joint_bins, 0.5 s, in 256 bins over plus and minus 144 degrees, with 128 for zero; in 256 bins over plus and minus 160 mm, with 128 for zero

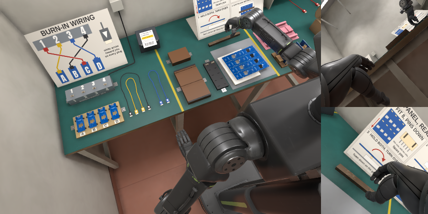R joints 40 20 -28 66 22 -59 16, 668 -221 880, 4 0 -100, 100 3 4, 27, tips 13 19 104, 20 59 105, 5 59 105, -8 34 56, -18 33 50. L joints -24 39 -55 84 -113 -76 144, 248 220 745, 82 -1 -58, -58 0 -82, 79, tips 13 6 104, 18 -85 105, 4 -85 105, -10 -86 102, -23 -84 88. Torso joints 790. Base. Camera 5 346 1738, 41 -7 -91, -35 -93 -9

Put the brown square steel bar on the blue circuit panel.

132 123 127 110 129 140 123 69 128 131 128 128 125 128 128 125 128 128 128 128 128 128 128 128 128 128 128 128 128 128 248 128 128 128 128 128 128 128 128 128 128 128 128 128 128 128 128 128 128 128
